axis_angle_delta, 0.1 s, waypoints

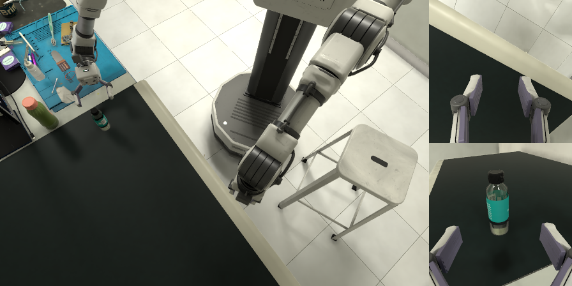R 576 -529 64, 76 63 -17, 64 -77 0, 96. L 718 49 183, 0 0 -100, 8 100 0, 48. Camera 915 14 904, -38 -11 -92, -37 93 4

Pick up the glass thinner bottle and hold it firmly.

right position: 0.8 0.8 -0.3; rotation: -0.20 -0.14 0.97 0.3
left position: 0.0 0.0 0.0; rotation: 0.02 0.02 -1.00 4.5
